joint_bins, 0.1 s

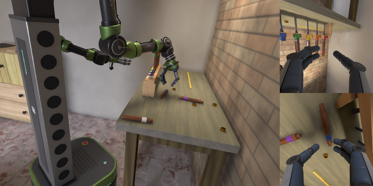R joints 6 2 94 -35 -81 -105, 499 -323 837, 6 5 -100, -19 98 4, 36, tips 0 -27 146, 12 26 147, -12 26 146. L joints -43 -19 92 -92 -60 7, 482 43 900, 91 -38 -19, 40 92 4, 35, tips 0 27 146, 12 -26 146, -12 -25 147. Torso joints 698. Base. Camera -362 -863 1181, 68 61 -39, 69 -72 8

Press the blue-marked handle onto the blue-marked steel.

127 128 124 126 131 127 73 128 128 128 128 128 128 128 128 128 128 128 128 128 128 128 72 128 128 128 128 128 128 128 128 128 128 128 128 128
